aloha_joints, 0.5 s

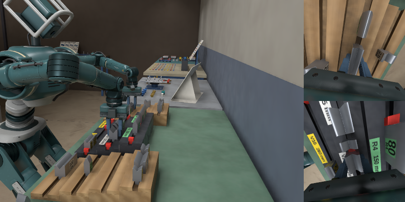R joints 103 30 -112 111 -85 72 -12, 402 -94 73, 0 -1 -100, 100 0 0, 36. L joints 93 80 -104 113 -94 80 -57, 383 388 56, 0 0 -100, -100 0 0, 26. Torso joints 342. Base. Camera 665 -1099 470, -11 96 -24, 99 11 3
[1.631, 1.396, -1.812, 1.964, -1.633, 1.397, -1.002, 0.24, 1.800, 0.521, -1.955, 1.935, -1.478, 1.259, -0.207, 0.33, 0.342, 0.000, 0.000, 0.000]

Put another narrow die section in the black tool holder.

[1.735, 1.394, -1.691, 2.012, -1.532, 1.591, -0.958, 0.14, 1.802, 0.520, -1.952, 1.937, -1.476, 1.260, -0.204, 0.46, 0.342, 0.000, 0.000, 0.000]
